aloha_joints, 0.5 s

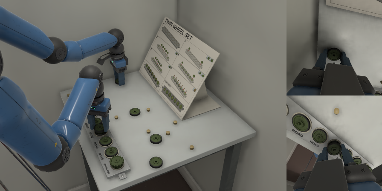R joints -48 15 87 0 -103 3, 380 118 843, 0 0 -100, 71 -71 0, 45. L joints 20 36 48 0 -84 -25, 603 408 813, 0 0 -100, -9 -100 0, 45. Torso joints 711. Base. Camera 131 -711 1596, 38 71 -59, 87 -49 -4
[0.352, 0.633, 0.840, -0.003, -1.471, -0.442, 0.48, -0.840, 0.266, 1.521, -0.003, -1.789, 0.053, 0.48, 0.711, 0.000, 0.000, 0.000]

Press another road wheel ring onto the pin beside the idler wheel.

[0.353, 0.642, 0.820, -0.003, -1.463, -0.442, 0.37, -0.839, 0.268, 1.474, -0.002, -1.748, 0.053, 0.37, 0.711, 0.000, 0.000, 0.000]
